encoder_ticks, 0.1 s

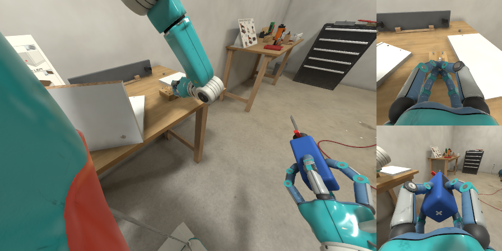R joints 27 28 -84 99 -73 -58 -116, 407 -25 92, 89 46 3, 35 -62 -70, 34, tips 0 -23 122, 24 0 122, 0 25 122, -24 0 122. L joints 74 35 -126 72 -124 96 112, 475 482 75, 11 95 -29, 73 12 67, 2, tips 0 9 122, 7 0 123, 0 -7 123, -8 0 123. Torso joints 523. Base. Head 45 42. Camera 135 59 324, 52 53 -67, 71 -71 0
2355,2364,1097,3178,1222,1385,725,34,0,-23,122,24,0,122,0,25,122,-24,0,122,2888,2450,611,2870,633,3141,3321,2,0,9,122,7,0,123,0,-7,123,-8,0,123,523,0,0,2048,2561,2526

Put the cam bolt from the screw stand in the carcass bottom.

2354,2364,1097,3179,1219,1385,726,20,0,12,95,-23,5,77,-1,-25,71,24,4,72,2906,2478,618,2913,632,3142,3342,0,0,1,118,-5,2,116,0,3,117,4,2,116,523,0,0,2048,2560,2526
